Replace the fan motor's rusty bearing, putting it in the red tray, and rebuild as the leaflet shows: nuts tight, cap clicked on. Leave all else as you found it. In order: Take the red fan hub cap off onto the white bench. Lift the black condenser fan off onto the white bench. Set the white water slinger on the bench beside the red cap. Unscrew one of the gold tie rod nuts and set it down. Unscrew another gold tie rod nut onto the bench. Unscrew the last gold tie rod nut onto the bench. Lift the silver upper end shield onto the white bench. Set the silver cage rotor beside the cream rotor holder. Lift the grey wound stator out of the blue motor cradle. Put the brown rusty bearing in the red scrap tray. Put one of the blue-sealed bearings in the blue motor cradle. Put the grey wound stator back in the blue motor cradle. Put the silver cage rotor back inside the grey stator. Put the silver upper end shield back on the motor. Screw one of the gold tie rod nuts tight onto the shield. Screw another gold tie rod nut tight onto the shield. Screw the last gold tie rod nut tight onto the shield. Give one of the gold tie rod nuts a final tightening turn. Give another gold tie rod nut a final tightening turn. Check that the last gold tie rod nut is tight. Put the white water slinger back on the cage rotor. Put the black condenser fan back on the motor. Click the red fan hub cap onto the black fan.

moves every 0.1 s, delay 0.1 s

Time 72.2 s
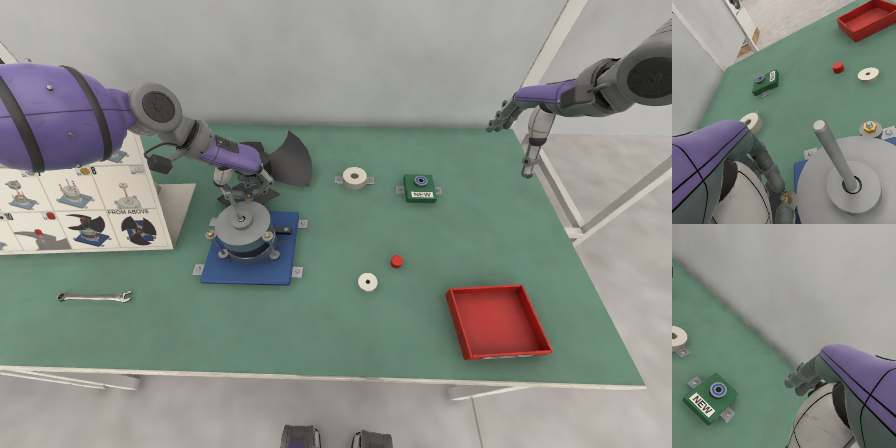C555 R577579342500600500487500599096t515488623i521606624m504606625r487607622e619528253 L458609342495600494401494488006t517468607i518438608m506457574r490460566e398534288 E504555

L502500499500552500500
L502500498500553501500
L502501498500554501500e542504527
L501500498500554501500
L500500498500554501500
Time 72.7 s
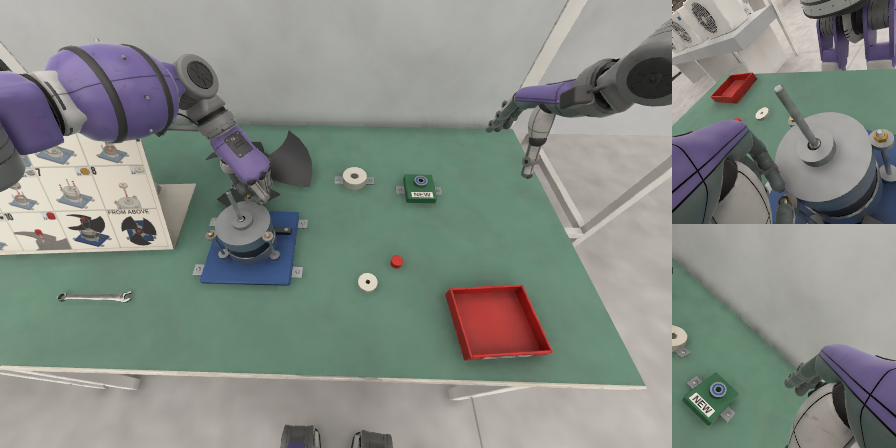C555 R577579342500600500487500599096t515488623i521606624m504606625r487607622e618528253 L459609341494600500432495573006t517468607i518438608m506457574r490460566e418537300 E504555

L499500498500554501500e536497516
L498500498501554502500
L498499499501554502500
L498500499501550502500e515492506
L498500499500543501500
